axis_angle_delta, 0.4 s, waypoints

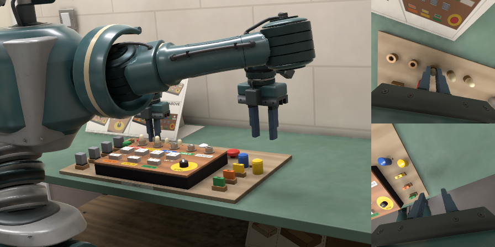R 384 -350 162, -1 -1 -100, -17 -99 1, 40. L 609 161 36, 0 0 -100, 9 -100 0, 14. Base. Camera -730 -902 530, 79 55 -26, 55 -83 -9

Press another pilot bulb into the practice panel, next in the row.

left position: 0.0 0.0 0.5; gripper: 1.0
base: 0.0 0.0 0.0
